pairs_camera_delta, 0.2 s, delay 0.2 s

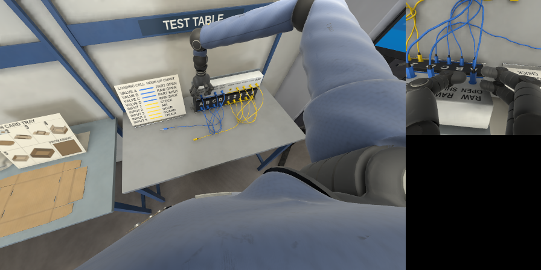R -5 -272 945, 3 50 87, -95 28 -13, 27, tips 0 -25 159, 15 24 160, -15 24 160. Base. Head -17 57. Camera 849, 0 -53 -85

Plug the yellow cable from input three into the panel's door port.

position x=-9 y=+45 z=-61 rotation rx=-0.7 ry=-7.8 rz=-12.1 grip=-1 thumb thumb_x=+0 thumb_y=+0 thumb_z=+0 index index_x=+0 index_y=-1 index_z=+0 middle middle_x=+0 middle_y=+0 middle_z=+0 | base forward=+0 left=+0 turn_left=+0.0 | head pan=+0.1 tilt=-0.1
